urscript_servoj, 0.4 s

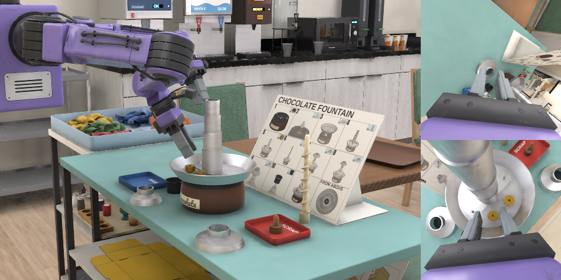R joints 84 54 72 128 -99 -108 -26, 444 -223 154, 39 -32 -86, -63 -78 1, 42. L joints 90 22 79 46 -31 -77 -133, 684 111 229, 9 -53 -84, 15 -83 54, 26. Torso joints 823. Base. Camera -310 -1543 537, 51 83 -23, 85 -53 0
servoj([1.4739, 0.9339, 1.2610, 2.2284, -1.7221, -1.8921, -0.4488]) # right
rq_move(142) # right
servoj([1.5622, 0.3813, 1.3736, 0.8026, -0.5403, -1.3439, -2.3233]) # left
rq_move(185) # left
set_torso([0.823])
set_base([0.000, 0.000, 0.0000])

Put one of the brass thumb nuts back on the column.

servoj([1.4454, 0.9236, 1.2368, 2.2068, -1.7830, -1.8500, -0.4539]) # right
servoj([1.5620, 0.3807, 1.3740, 0.8013, -0.5395, -1.3450, -2.3236]) # left
set_base([0.000, 0.000, -0.0003])
